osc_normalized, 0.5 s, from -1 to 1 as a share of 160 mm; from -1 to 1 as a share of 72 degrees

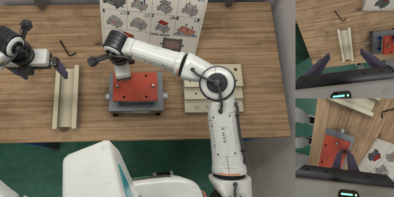R 519 0 165, 0 0 -100, 100 8 0, 20. L 522 269 237, 0 0 -100, -10 -100 0, 128. Base. Camera 178 -46 1104, 25 -3 -97, -12 -99 1

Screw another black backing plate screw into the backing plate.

[-0.097, -0.429, 0.111, 0.002, 0.003, 0.224, 0.63, 0.000, 0.000, 0.000, 0.000, 0.000, 0.000, -1.00, 0.000, 0.000, 0.000]
